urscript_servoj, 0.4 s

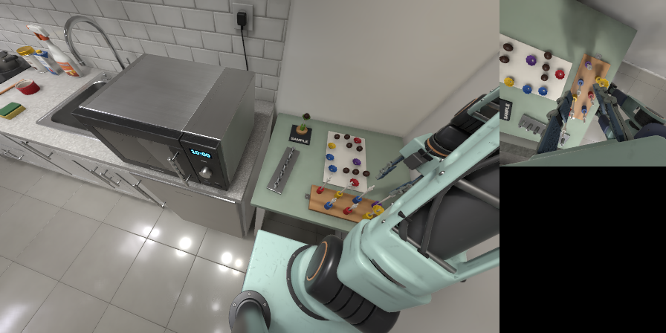R joints 16 18 -18 119 7 44 16, 375 -212 199, -1 0 -100, -80 -60 1, 50. Torso joints 450. Camera -14 155 722, 51 15 -85, 29 -96 0
servoj([0.2761, 0.3127, -0.3076, 2.0789, 0.1246, 0.7699, 0.2710])
rq_move(162)
set_torso([0.450])

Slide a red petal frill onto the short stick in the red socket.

servoj([0.2205, 0.5042, -0.2507, 1.9227, 0.1664, 0.7315, 0.3364])
